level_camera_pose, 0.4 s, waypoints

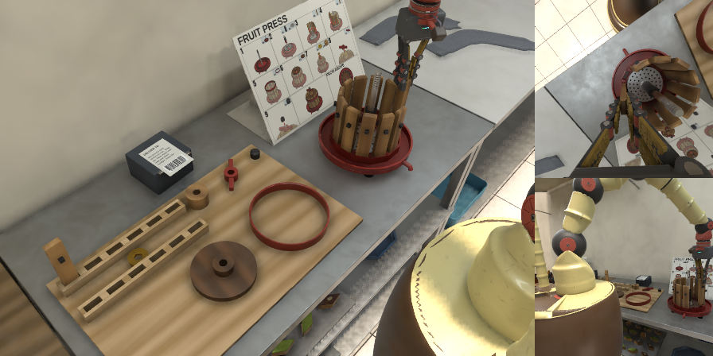R 343 678 982, 0 100 -1, -96 0 -27, 11. Base. Camera 884, 1 72 69, 100 -1 0
R586670495500600499404500473011 B500500500

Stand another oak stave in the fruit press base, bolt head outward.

R586672495500600499404500473006
